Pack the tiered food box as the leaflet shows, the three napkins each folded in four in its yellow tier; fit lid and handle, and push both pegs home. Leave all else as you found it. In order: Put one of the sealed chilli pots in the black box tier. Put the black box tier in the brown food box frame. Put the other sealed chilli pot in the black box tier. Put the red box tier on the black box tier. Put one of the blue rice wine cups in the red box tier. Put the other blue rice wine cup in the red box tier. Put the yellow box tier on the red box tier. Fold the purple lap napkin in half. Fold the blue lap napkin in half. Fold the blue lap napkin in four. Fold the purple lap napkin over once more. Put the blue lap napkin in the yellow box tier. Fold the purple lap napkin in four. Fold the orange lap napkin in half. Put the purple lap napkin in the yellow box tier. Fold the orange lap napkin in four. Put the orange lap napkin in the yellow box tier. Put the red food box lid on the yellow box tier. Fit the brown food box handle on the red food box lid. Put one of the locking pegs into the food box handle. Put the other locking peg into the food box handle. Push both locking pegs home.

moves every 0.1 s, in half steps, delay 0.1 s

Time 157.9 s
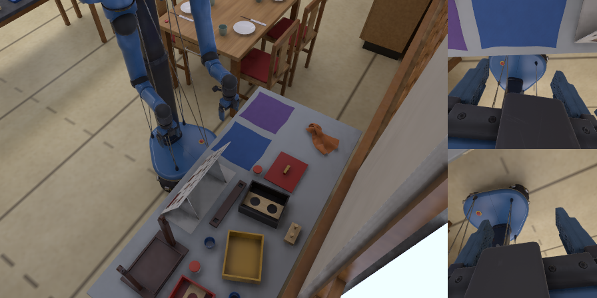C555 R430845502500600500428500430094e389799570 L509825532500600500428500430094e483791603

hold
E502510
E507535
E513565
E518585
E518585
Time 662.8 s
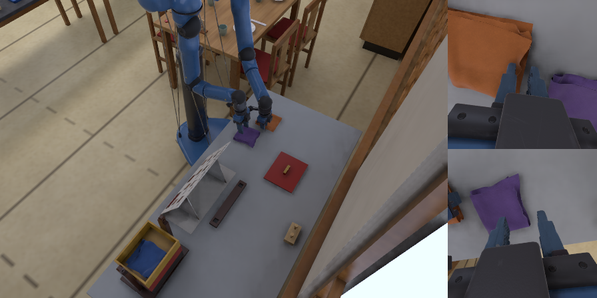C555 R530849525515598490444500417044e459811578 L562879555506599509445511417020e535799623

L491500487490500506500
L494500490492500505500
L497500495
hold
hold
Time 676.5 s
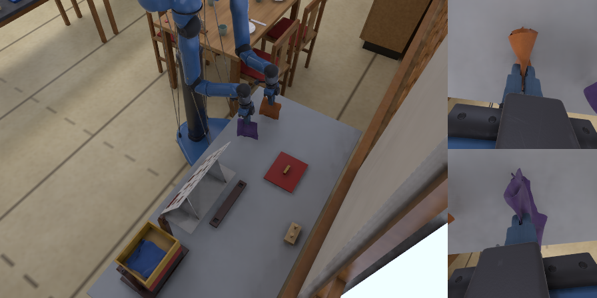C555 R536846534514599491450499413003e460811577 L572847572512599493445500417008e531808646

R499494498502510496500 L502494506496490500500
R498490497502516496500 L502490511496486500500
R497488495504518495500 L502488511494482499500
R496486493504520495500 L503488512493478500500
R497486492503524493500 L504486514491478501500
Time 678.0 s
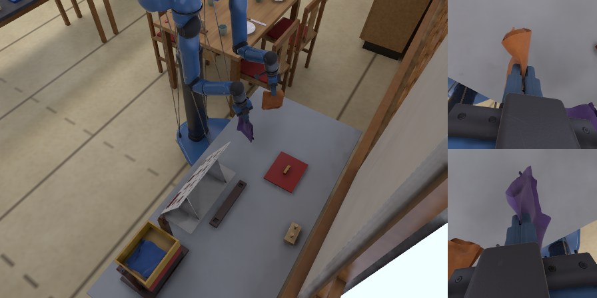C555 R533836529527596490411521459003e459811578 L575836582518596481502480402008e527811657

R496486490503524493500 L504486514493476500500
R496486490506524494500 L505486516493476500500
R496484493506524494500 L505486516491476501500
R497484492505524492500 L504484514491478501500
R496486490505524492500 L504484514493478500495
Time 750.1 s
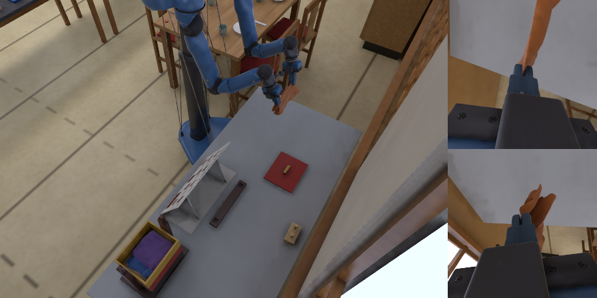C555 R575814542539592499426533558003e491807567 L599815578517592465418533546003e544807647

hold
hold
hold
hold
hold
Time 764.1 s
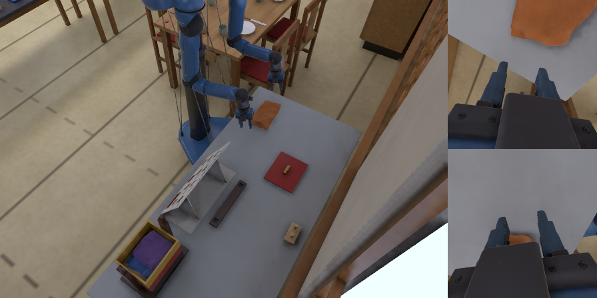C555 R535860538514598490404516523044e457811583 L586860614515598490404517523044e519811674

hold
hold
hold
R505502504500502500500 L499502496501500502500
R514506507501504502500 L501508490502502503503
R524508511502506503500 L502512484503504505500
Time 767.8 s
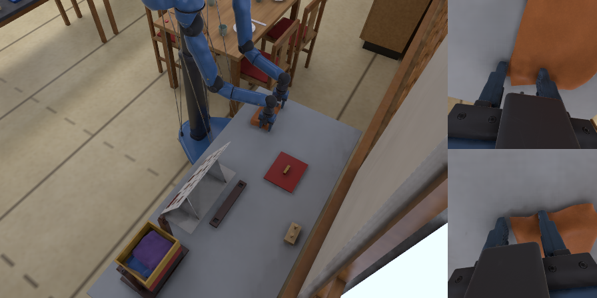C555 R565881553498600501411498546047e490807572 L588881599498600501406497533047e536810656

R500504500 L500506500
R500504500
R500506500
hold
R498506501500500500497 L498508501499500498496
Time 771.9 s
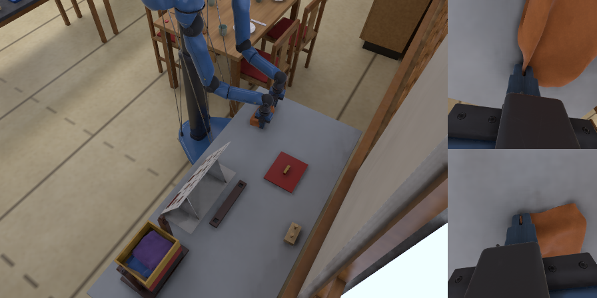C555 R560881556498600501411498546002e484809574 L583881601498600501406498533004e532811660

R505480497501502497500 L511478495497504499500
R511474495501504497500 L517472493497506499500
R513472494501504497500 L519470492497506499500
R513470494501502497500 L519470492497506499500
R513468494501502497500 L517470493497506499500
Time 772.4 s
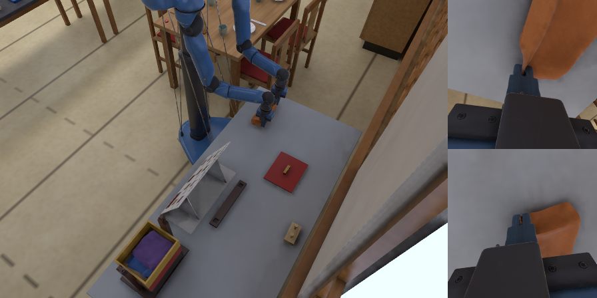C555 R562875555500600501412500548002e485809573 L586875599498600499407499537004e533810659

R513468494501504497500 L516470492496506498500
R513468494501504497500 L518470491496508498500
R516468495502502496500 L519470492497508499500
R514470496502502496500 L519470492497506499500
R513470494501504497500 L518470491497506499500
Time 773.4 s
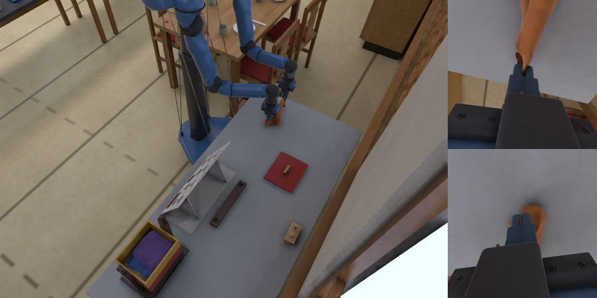C555 R570857551506600503415504553002e490807571 L597857595500600492413504549004e540809654

R513470494502504496500 L519470492497508499500
R513472494 L516474492497506499500
R511474495501502497500 L514476493497504499500
R509480496 L511480495499504498500
R506486498499502498500 L508484497499504498500
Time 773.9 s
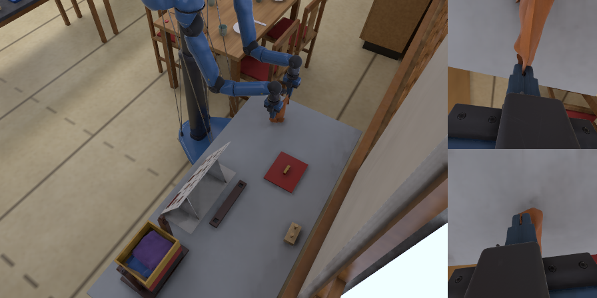C555 R573850550509600504417506555002e492807570 L601850593500599490415505553004e543808651

R502492499 L503490498
hold
L500500500
hold
hold
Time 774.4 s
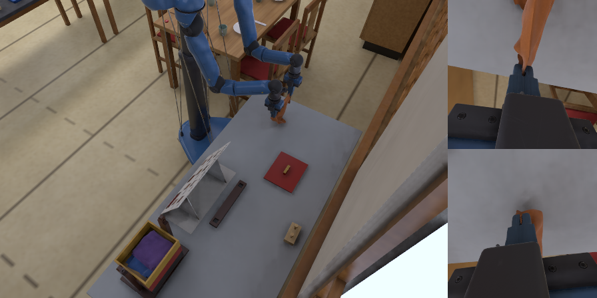C555 R573848549510599503417506556002e493806570 L602848592500599489416506554004e544808651

hold
hold
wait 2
R500504500 L500504500
R500510500501500497500 L498510501499500498500
R498514501 L498514501
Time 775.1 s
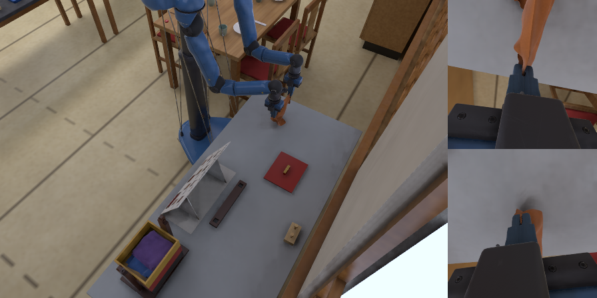C555 R574849549510599503417507556002e492806570 L602849592501599489416507554004e543808651

R497518502498500497500 L498518501498500497500
R497522502498500497500 L497522502
R497522502498500497500 L495524503498500497500
R497522502498500497500 L495524503498500497500
R493524504498500497500 L493522504498500497500
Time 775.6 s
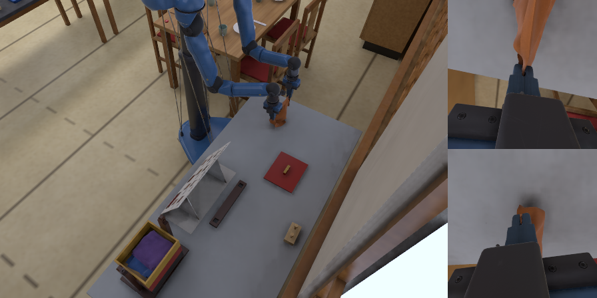C555 R573854550513599502417510555002e490807571 L601855593503599487416510554004e541809653

R492522505498500497500 L492520505498500497500
R490520507497502495500 L488520508497500495500
R488518508497502495500 L487518506497500495500
R486518507498500494500 L486518507498500497500
R486518507 L487518509498500497500
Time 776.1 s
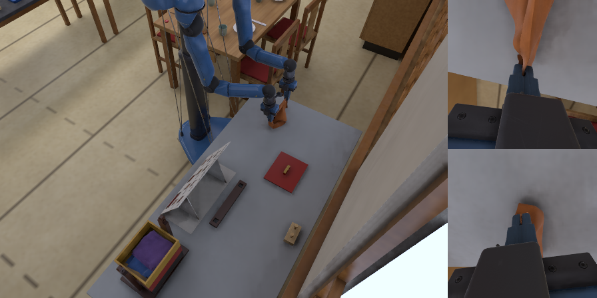C555 R570860552517599499418514556002e484809573 L599860594507599485417514554004e537810657

R487518509498500497500 L487518509498500497500
R487518509497500495500 L488518508497500495500
R487518509 L487518509497500495500
R487516509498502497500 L487518509497498495500
R487516509497502495500 L485518510
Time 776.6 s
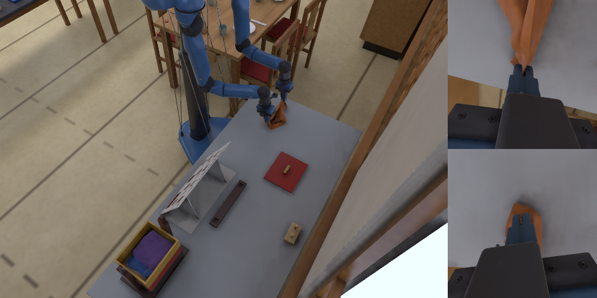C555 R567865554520598498419518555002e478810575 L595865597511598482417519553004e531811662

R487516509497500495500 L485516510497500495500
R485518510497500495500 L485516510497500495500
R485516510497500495500 L485516510497500495500
R484514508496500493500 L485514510496500493500
R485514510496502493500 L485514510496500493500
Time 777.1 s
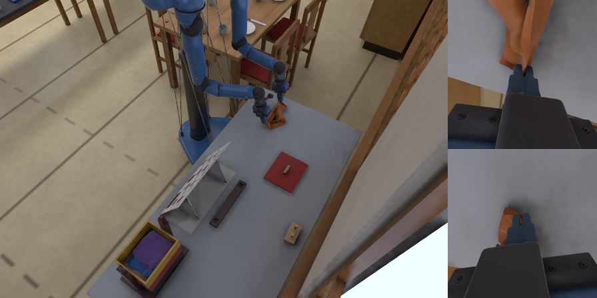C555 R563870556525597494420524555002e471811577 L591870599515597480418524552004e526811667

R483514511496502493500 L485514510496500493500
R482514509496500493500 L483514511497500495500
R483514511496500493500 L483512511497498495500
R483514511496500493500 L485512510496498493500
R485512510496500493500 L485514510496500493500
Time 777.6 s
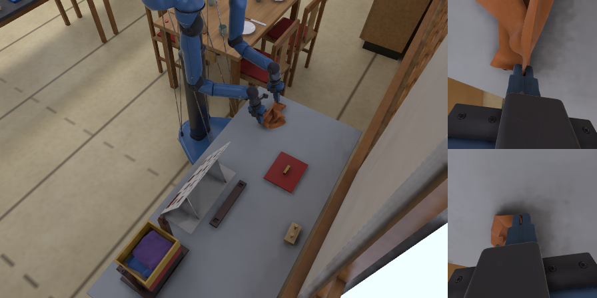C555 R558875560531594490422532554002e461811579 L586874603521595476419531550004e519811674

R485510510496500493500 L483512511496500493500
R483510511496502493500 L483512511495500492500
R485510510497502492500 L484510508495500492500
R487510509497500492500 L487508509496498493500
R488508508497500495500 L488506508497498495500
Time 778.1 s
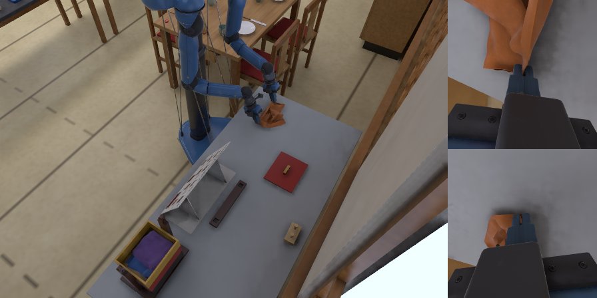C555 R554877562537592486425538554002e455811580 L582877605527592472421538549004e514810680

R492506505498500497500 L492504505498500497500
R497502502498500497500
hold
L500500500
hold
hold
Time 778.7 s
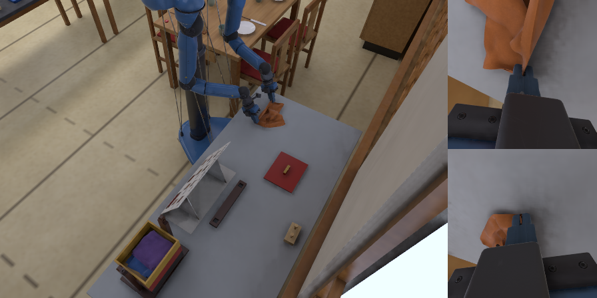C555 R553878563539591485426541553002e451810580 L581878606529591471422540548004e512809683

L500502500
L500504500
L500504500
L500504500500500500506
L501502502
L502502503
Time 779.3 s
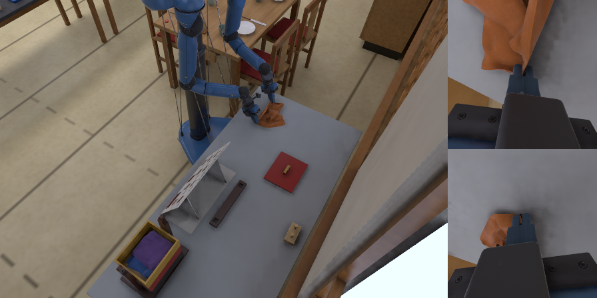C555 R553878563539591485426541553002e451810580 L581879606529591471422540548004e512809682

L504502507
L507500510
L505498511
L506498513
L508500512
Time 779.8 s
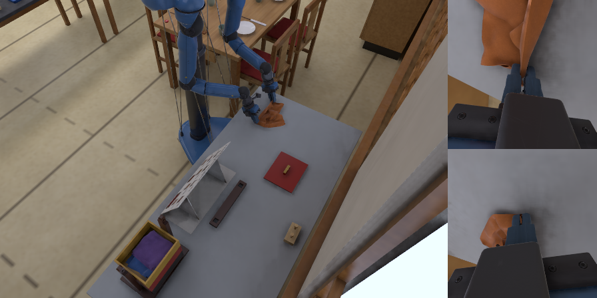C555 R553878563539591485426541553002e451810580 L582879608529591471422540548009e511809682

L508500509
L507500510
L505498508
L504498507
L504500507
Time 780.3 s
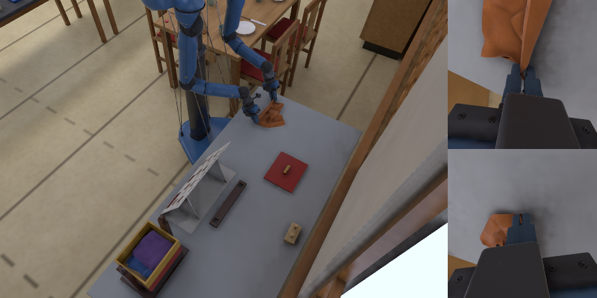C555 R553878563539591485426541553002e451810580 L584879611529591471422540548009e510809682

hold
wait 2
L500500500500500500495
L500500500500500500495
L500498500500500500495
hold
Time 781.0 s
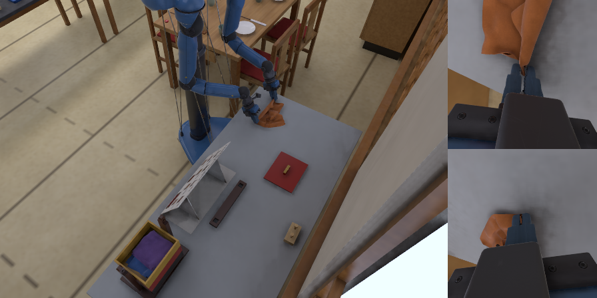C555 R553878563539591485426541553002e451810580 L585879612529591471422540548008e510809682

L500500500
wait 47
R500498500 L500498500
R500496500 L499496498
R500494500 L499494498
R502492499 L499492498
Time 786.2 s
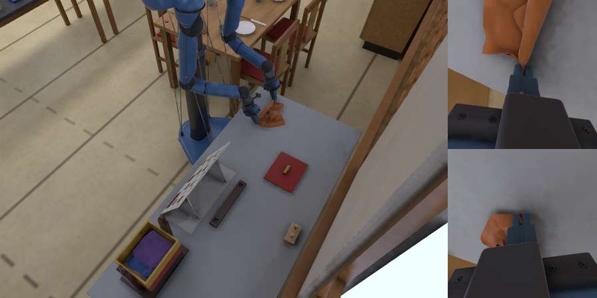C555 R553878563539591485426541553002e451810580 L585879611529591471422540548003e510809682

R502490499 L501492497
R503488498501500502500 L502490496
R508482495502500503500 L508480495501500502500
R515472490503500505500 L515470490503500505500
R518466488504500509500 L518466488504500507500
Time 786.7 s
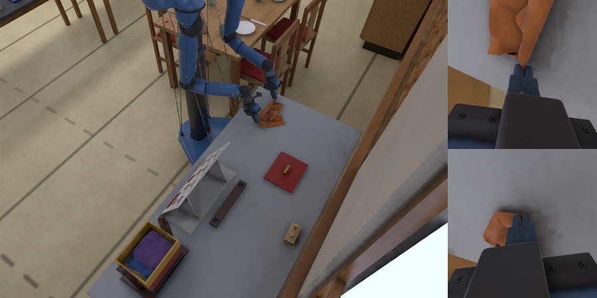C555 R554874562537592486425539554002e454811580 L586875610528592471421539548003e512809680

R520466487504500509500 L520466487505502508500
R521464489505500508500 L519466485505502508500
R520464487504500507500 L517464486504500507500
R518464488503500505500 L518462488504500507500
R517462489502500506500 L518462488503500505500
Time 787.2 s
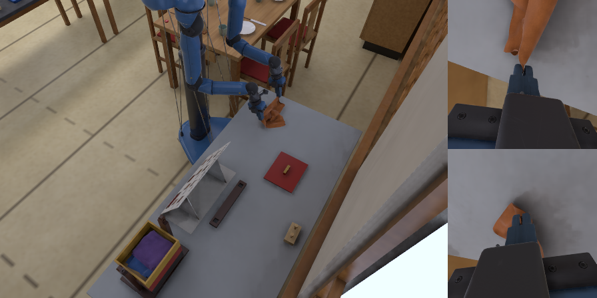C555 R559865559531594490422532555002e462811579 L590866607522594475420532550003e517811675

R517462489 L516462487502500503500
R517460489501500502500 L514460488
R517460489 L517460489
R515460490 L515460490
R514458488 L512458490
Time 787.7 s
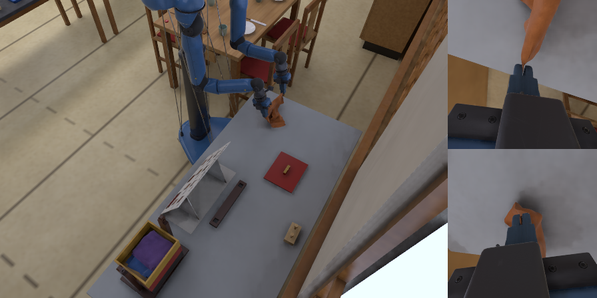C555 R564853556528595491422528555002e471811577 L596854603520595477419529551002e525811668

R512458490499500498500 L512458490499500498500
R515458490 L514458488
R515460490 L514460488
R514460488499500498500 L514460488499500498500
R514458488 L514460488
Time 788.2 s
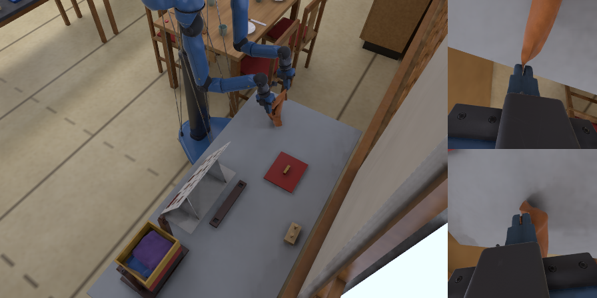C555 R568842553529595490422530555002e477810575 L599843600521595476419530551002e530811664

R512458490 L512458490499500498500
R512458490499500498500 L512458490
R512460490 L515458490499500498500
R515458490 L515458490
R515458490499502498500 L512460490499498498500
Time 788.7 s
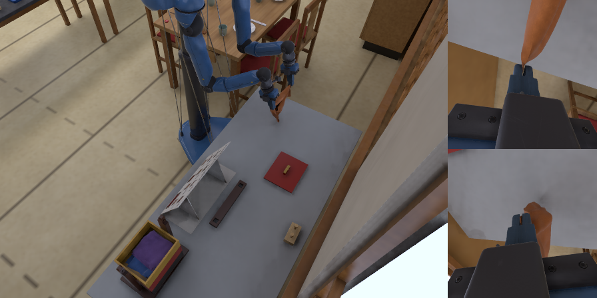C555 R571830549531595490422531555002e485809573 L603831597522594475420532550002e536810658

R515460490 L514460488
R512460490499500498500 L514458488499500498500
R512458490 L512458490
R513460491499500498500 L511462491
R512466492 L512466492499500498500
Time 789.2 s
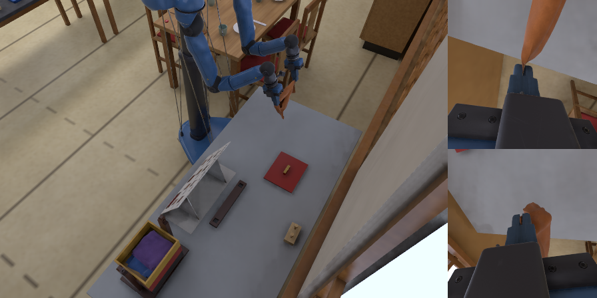C555 R575819547532594489423533555002e492807571 L607820594524594475420533549002e543808652

R509474492 L510472493
R506480494499500498500 L507480496
R503490498
R500496500 L500498500
hold
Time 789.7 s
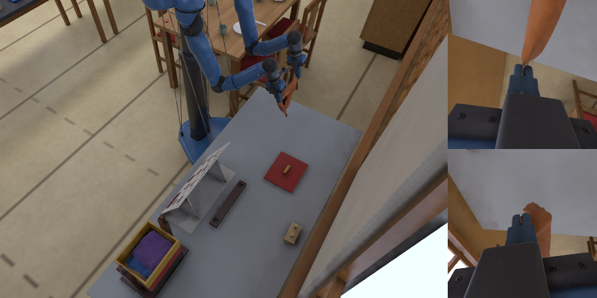C555 R577814545533594488423534555002e496805570 L609815593524594474420534549002e546807650

hold
hold
hold
hold
hold
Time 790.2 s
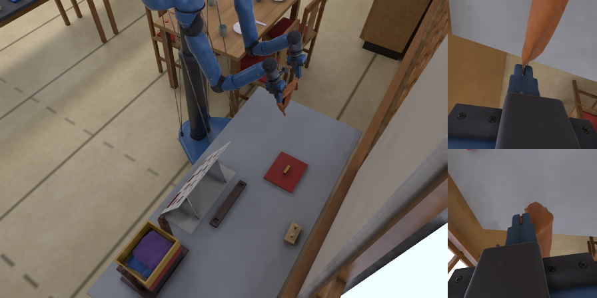C555 R577813545533594488423534555002e496805570 L609815593524594474420534549002e546807650

hold
hold
hold
hold
hold
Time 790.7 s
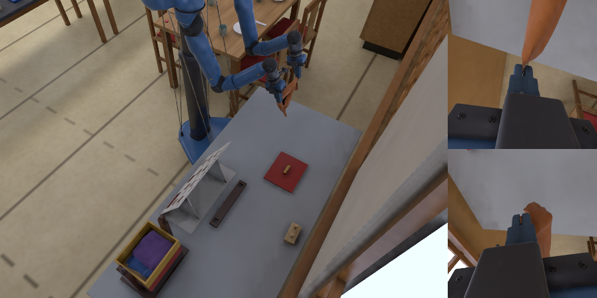C555 R577813545533594488423534555002e496805570 L609815593524594474420534549002e546807650

hold
hold
hold
hold
hold
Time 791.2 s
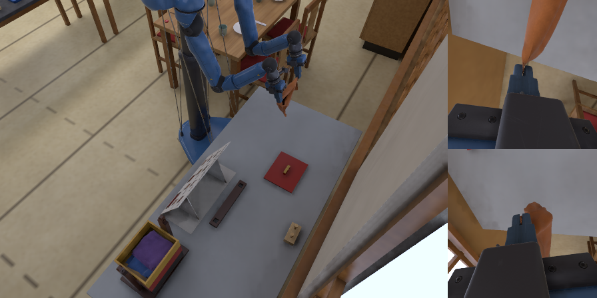C555 R577813545533594488423534555002e496805570 L609815593524594474420534549002e546807650

hold
L500498500
R500492500e500492500 L500490500e500492500
R500476500e500476500 L500476500e500476500
R500460500e502462499 L500462500e500462500
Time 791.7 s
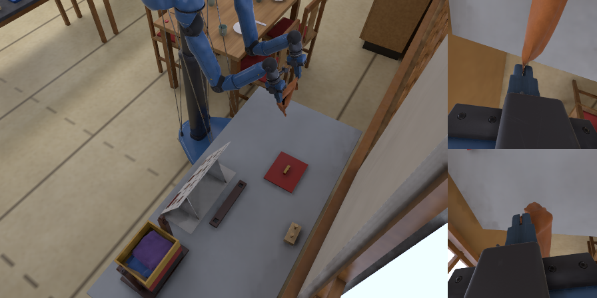C555 R577813545533594488423534555002e496805570 L609814593524594474420534549002e546806650

R498454501e503458501 L498456501e500458500
R498458501e500458500 L498456501e500460500
R500468500e498464501 L500466500e498464501
R500484500e498478501 L499482498e497478502
hold
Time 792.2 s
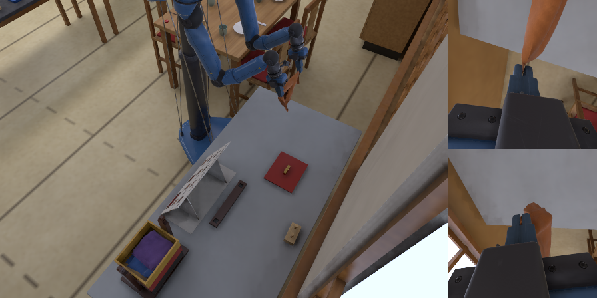C555 R577802545533594488423534555002e496794570 L609803593524593474420534549002e546796650

L500500500
R500498500
hold
hold
hold
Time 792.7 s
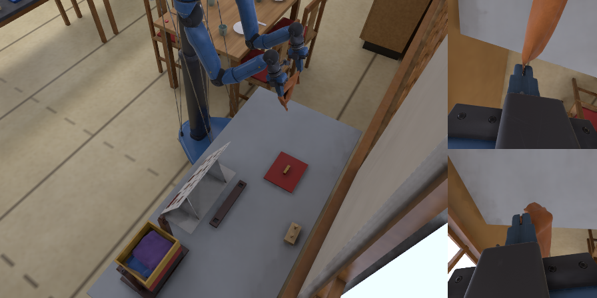C555 R577802545533594488423534555002e495793570 L609803593524594474420534549002e546795650

hold
R500498500499496498500 L497508499497500502500
R503498501499492498500 L496516498494500506500
R503496501499488498500 L496522498491502508500
R504494499499484496500 L496528498488502510500
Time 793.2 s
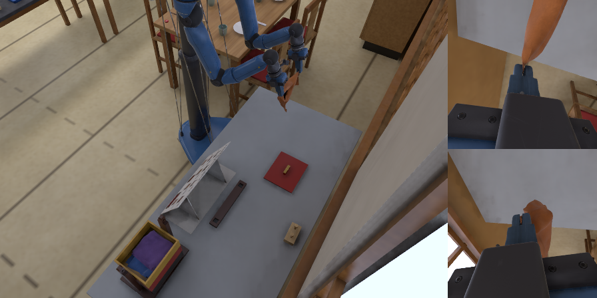C555 R577801545534593489421535550002e495793570 L608806592520593470419533549002e545796652

R504494499498480494500 L493534497486502512500
R503494501498478494500 L492536496486502512500
R503494501498478494500 L491536494486502512500
R504494499498478494500 L492534491485502514500
R504494499498478494500 L491534489485502514500
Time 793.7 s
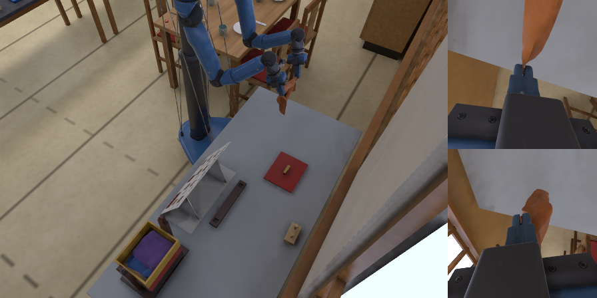C555 R579800545541591495415540534002e494794569 L606815591510591459417530546002e542797656

R504494499497478495500 L490534488484502513500
R504494499497478495500 L488532486484502513500
R506494501498480494500 L487532487486502512500
R506494501498480494500 L486530485487502513500
R504494499498478494500 L486528483485504514500
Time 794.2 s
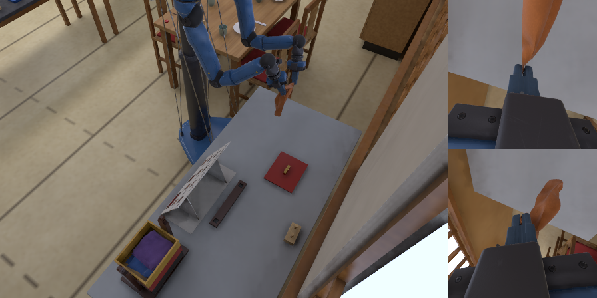C555 R580798545546589502412545516002e493794567 L603824587497585447414525544002e540797659

R504494499498478494500 L487528480484504513500
R504494499498478494500 L487528480484502513500
R504494499498478494500 L484524479484502513500
R503494501498478494500 L483522478487502513500
R503494501498478494500 L484522475487502513500
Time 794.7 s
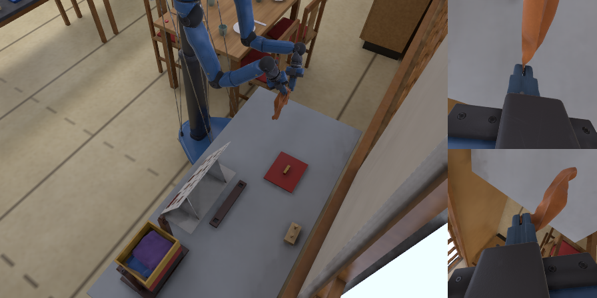C555 R581797545550586510414550496002e494793566 L599832582485575436412520544002e539798659

R504494499498478494500 L484520475484502513500
R506494501497478495500 L484520475484502513500
R506494501497480495500 L482518473485502514500
R504494499498480494500 L482516473485502514500
R504494499498478494500 L482514473486502512500
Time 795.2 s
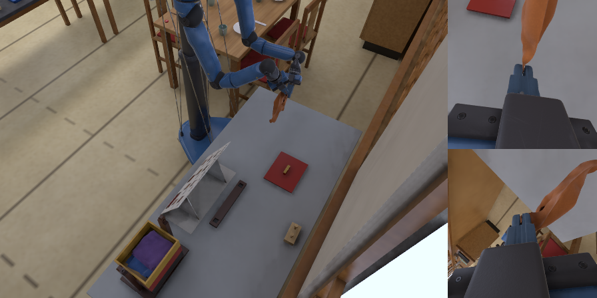C555 R583795545551584519419554478002e495793564 L594837574474563427411514543002e540797658

R504494499498478494500 L481512472486502512500
R504494499498478494500 L482510469485502514500
R504494499498478494500 L482508469485502514500
R504494499498478494500 L482508469486502512500
R503494501498478494500 L482506469486502512500
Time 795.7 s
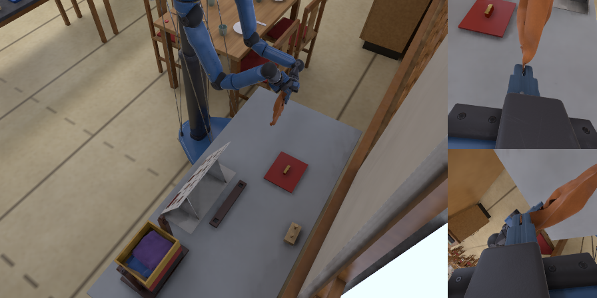C555 R584794545551581528429558460002e496792561 L589841566465549420410508544002e543797656

R503494501498480497500 L482504469485502514500
R504494499497480495500 L482502469485502514500
R506494501498478494500 L482500469484502513500
R503494501499480496500 L483498470486502512500
R503494501499482496500 L484498472489502509500
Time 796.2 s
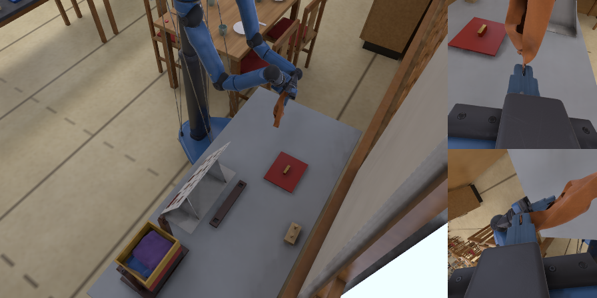C555 R585793545548579537442561446002e499790558 L584842557458532415411503545002e547795652

R503496501498486497500 L490498478491502508500
R503496501498490497500 L492500484493502507500
R500498500499494498500
hold
hold
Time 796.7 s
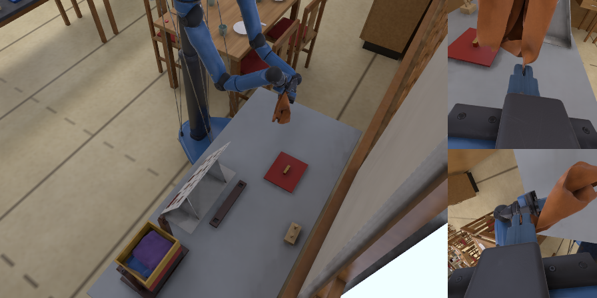C555 R586792545546579541449561440002e501788556 L581842552455524414411500546002e551793648

L498498501
hold
hold
hold
L500500500
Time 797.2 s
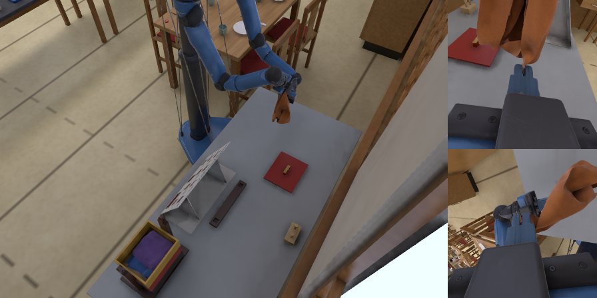C555 R586792545546579541449561440002e501788556 L581841553455524414411500546002e551793648

hold
hold
hold
hold
hold
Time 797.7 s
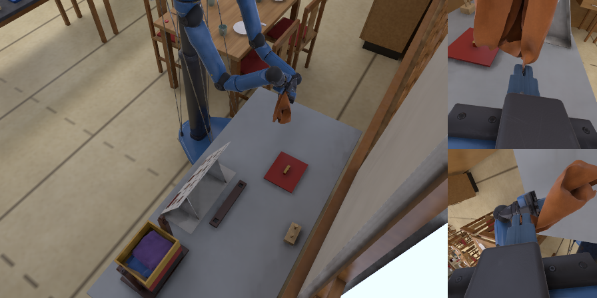C555 R586792545546579541449561440002e501788556 L581841552455524414411500546002e551793648

hold
hold
hold
hold
hold
